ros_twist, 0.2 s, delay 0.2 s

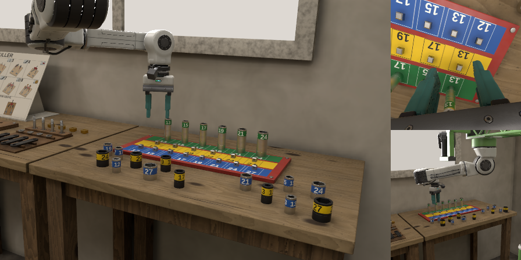R 795 86 112, -3 -1 -100, -47 89 0, 49. Base. Camera -248 -522 356, 88 40 -24, 42 -91 4

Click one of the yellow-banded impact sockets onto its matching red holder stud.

twist: {linear: {x: -0.208, y: -0.037, z: -0.063}, angular: {x: -0.03, y: 0.04, z: -0.31}}
gripper: {position: 0.049}
cmd_vel: {linear: {x: 0.000, y: 0.000}, angular: {z: 0.00}}
